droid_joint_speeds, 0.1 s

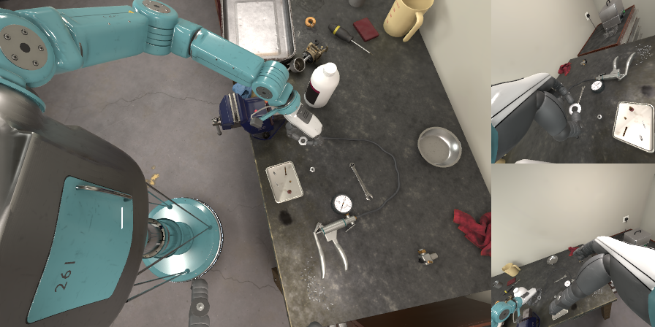R joints 89 38 -52 132 -113 88 -53, 388 -33 648, 14 78 -61, 95 -28 -14, 96, tips 15 -12 123, 21 106 124, 4 106 125. L joints 24 49 -36 87 57 -38 1, 503 313 206, 10 -11 -99, -94 32 -13, 10, tips 17 -29 107, 18 -63 109, 6 -45 63. Torso joints 618. Camera 372 35 939, -3 26 -97, 99 10 0

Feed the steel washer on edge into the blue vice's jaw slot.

[-0.01, 0.01, 0.00, -0.01, 0.00, -0.01, -0.02, 0.00, 0.000, 0.000, 0.000, 0.000, 0.000, 0.000, 0.000, 0.000, 0.000, -0.69, 0.59, 0.06, 0.60, -0.30, 0.52, -0.14, 1.00, 0.000, 0.000, 0.000, 0.000, 0.000, 0.000, 0.000, 0.000, 0.000, 0.000]
